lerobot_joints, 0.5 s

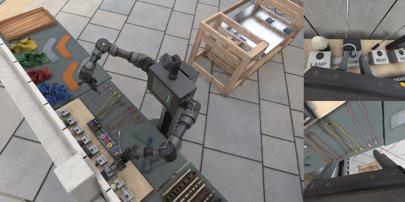R joints 123 42 -139 90 -81 40 -46, 466 -429 245, -34 6 -94, -18 -98 0, 110. L joints 90 25 -120 83 -26 -28 -51, 728 173 96, 69 -16 -71, -22 -98 1, 30. Torso joints 775. Base. Camera 923 640 1745, -41 -38 -83, -77 63 9
{"right_j1.pos": 123.5, "right_j2.pos": 41.9, "right_j3.pos": -138.5, "right_j4.pos": 89.8, "right_j5.pos": -81.2, "right_j6.pos": 39.6, "right_j7.pos": -45.7, "right_grip.pos": 100, "left_j1.pos": 89.8, "left_j2.pos": 24.7, "left_j3.pos": -120.2, "left_j4.pos": 83.2, "left_j5.pos": -26.4, "left_j6.pos": -28.1, "left_j7.pos": -50.7, "left_grip.pos": 28, "t1.pos": 775.0, "forward.pos": 0.0, "left.pos": 0.0, "turn_left.pos": 0.0}

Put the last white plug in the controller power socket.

{"right_j1.pos": 123.3, "right_j2.pos": 41.9, "right_j3.pos": -138.6, "right_j4.pos": 89.6, "right_j5.pos": -81.1, "right_j6.pos": 39.6, "right_j7.pos": -45.8, "right_grip.pos": 100, "left_j1.pos": 100.9, "left_j2.pos": 21.4, "left_j3.pos": -109.3, "left_j4.pos": 93.2, "left_j5.pos": -59.2, "left_j6.pos": -15.6, "left_j7.pos": -13.2, "left_grip.pos": 28, "t1.pos": 775.2, "forward.pos": 0.0, "left.pos": 0.0, "turn_left.pos": 0.0}
